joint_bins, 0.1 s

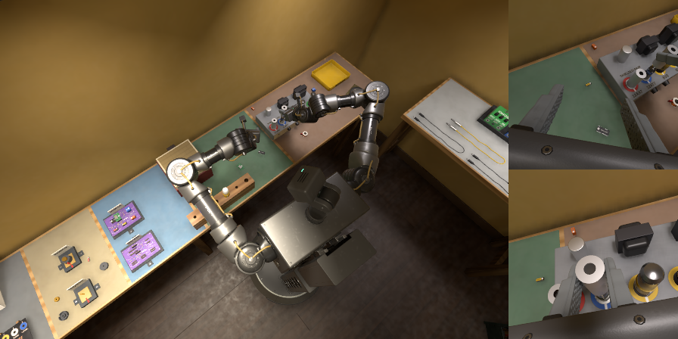R joints 112 53 -112 125 -56 -40 -29, 603 -314 162, 79 3 -62, 3 -100 0, 27. L joints 105 11 -83 111 -71 -28 -30, 557 -62 244, 61 -47 -64, -61 -79 0, 70. Torso joints 736. Base. Camera -26 308 1279, 35 -24 -91, -56 -83 1

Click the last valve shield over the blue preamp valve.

124 129 128 127 132 125 125 3 128 128 128 128 128 128 128 162 128 128 128 128
